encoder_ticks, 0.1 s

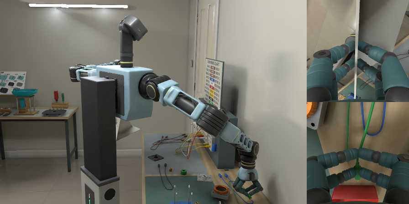R joints 13 73 -45 85 -110 61 -138, 361 -500 57, -4 -7 -100, 85 -53 1, 0, tips 19 -5 110, 19 8 110, -19 9 109, -19 -10 109. L joints 93 111 -85 113 -87 113 2, 247 518 360, -25 0 -97, 97 0 -25, 0, tips 19 4 129, 19 -9 129, -19 -9 130, -19 3 129. Torso joints 843. Base. Camera -635 -1130 713, 59 78 -21, 80 -60 1
2193,2884,1542,3015,798,2744,474,0,19,-5,110,19,8,110,-19,9,109,-19,-10,109,3107,3309,1086,3334,1058,3329,2074,0,19,4,129,19,-9,129,-19,-9,130,-19,3,129,843,0,0,2048

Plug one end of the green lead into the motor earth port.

2202,2941,1570,3098,838,2799,629,0,19,1,105,19,-3,102,-19,1,103,-19,-2,103,3107,3308,1087,3335,1057,3331,2075,0,19,-14,118,20,23,105,-18,29,97,-19,-31,101,843,0,0,2048
